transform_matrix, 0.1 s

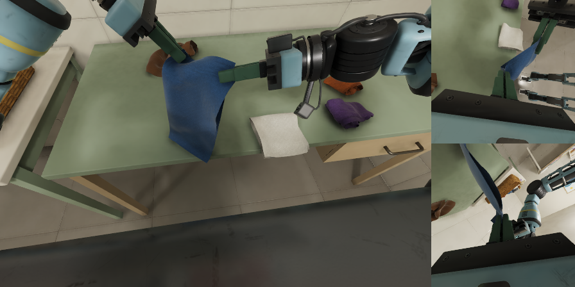R 465 -68 1068, 23 93 -28, -86 33 38, 2. L 533 17 1077, -1 -58 -82, -100 2 0, 2. Base. Head -8 58. Camera 187 -9 1282, 52 -7 -85, -14 -99 0
right matrix: -0.452 -0.862 0.229 0.465 -0.157 0.330 0.931 -0.068 -0.878 0.385 -0.284 1.068; gripper: 0.002
left matrix: -0.018 -1.000 -0.014 0.533 -0.816 0.023 -0.578 0.017 0.578 0.001 -0.816 1.077; gripper: 0.002
base: 0.000 0.000 0.000
head: -0.140 1.014

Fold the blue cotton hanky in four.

right matrix: -0.375 -0.910 0.178 0.466 -0.261 0.287 0.922 -0.076 -0.890 0.299 -0.345 1.084; gripper: 0.000
left matrix: -0.015 -1.000 -0.018 0.522 -0.795 0.023 -0.606 0.017 0.606 0.005 -0.796 1.092; gripper: 0.000
head: -0.139 1.012
